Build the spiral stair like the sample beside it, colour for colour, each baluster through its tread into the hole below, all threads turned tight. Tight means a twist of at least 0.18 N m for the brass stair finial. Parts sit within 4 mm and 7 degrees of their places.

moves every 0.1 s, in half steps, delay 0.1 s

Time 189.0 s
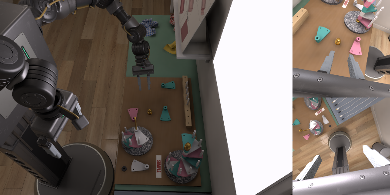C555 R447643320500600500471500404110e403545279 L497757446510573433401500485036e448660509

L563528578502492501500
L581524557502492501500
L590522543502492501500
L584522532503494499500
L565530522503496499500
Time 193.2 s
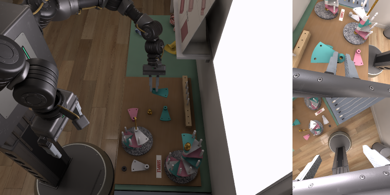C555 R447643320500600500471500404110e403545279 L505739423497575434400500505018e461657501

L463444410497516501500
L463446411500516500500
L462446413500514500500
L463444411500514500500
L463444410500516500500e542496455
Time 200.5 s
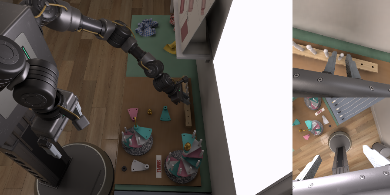C555 R447643320500600500471500404110e403545279 L555766429567575501501500400024e465688471

L503504499
hold
hold
hold
hold
L500496500
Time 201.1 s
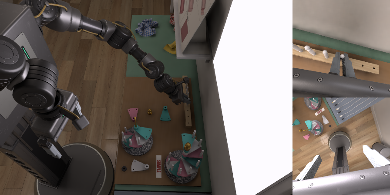C555 R447643320500600500471500404110e403545279 L555766429567575501501500400008e465688470

L500486500
L500474500
L500456500498504499500e505478526
L497440497500512500500
L489434485500532500500
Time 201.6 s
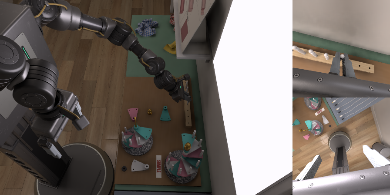C555 R447643320500600500471500404110e403545279 L555757428567574498497500400008e466684476

L475434471500550500500
L457446452500560500500
L442458435499564502500
L431466425499566502500
L429470419497564501500e507472516
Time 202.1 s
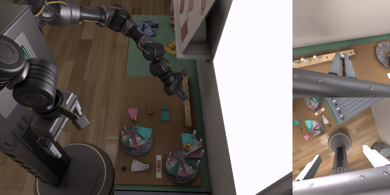C555 R447643320500600500471500404110e403545279 L543743415556575465447500415008e465674487

L429472419498564499500
L429468419500566500500
L428470423499566502500
L426470422499566502500
L426470422500564500500
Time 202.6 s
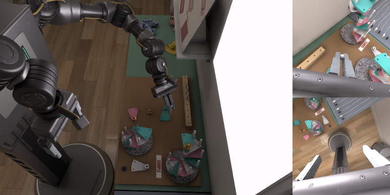C555 R447643320500600500471500404110e403545279 L524735394527574439408500460008e469669486

L428468421500564500500
L430468422499564502500
L428468423499564502500
L431470426500562500500
L438476436500556500500e546478428
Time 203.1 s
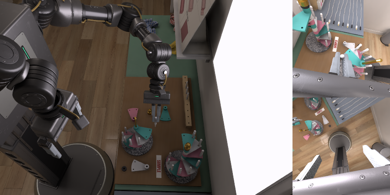C555 R447643320500600500471500404110e403545279 L505727374489574434402500517008e480666471

L453494451500550500500
L469512470502542501500
L484522485500528500500
L495522496500514500500
L497514501500506500500
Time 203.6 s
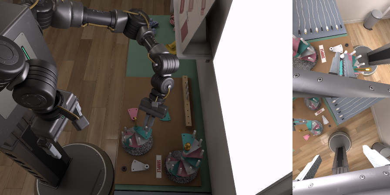C555 R447643320500600500471500404110e403545279 L497729366468574441412500548008e487664458

hold
hold
hold
L501500498
L501504498
